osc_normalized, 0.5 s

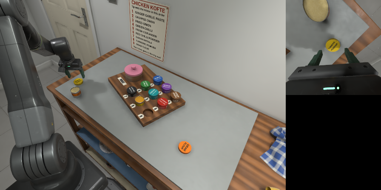R 440 433 63, 13 11 -98, -63 78 0, 74. Base. Camera 81 -370 701, 55 44 -71, 63 -78 0

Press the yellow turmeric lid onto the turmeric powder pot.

[-0.003, -0.008, -0.003, -0.005, 0.001, -0.001, -0.34, 0.000, 0.000, 0.000]
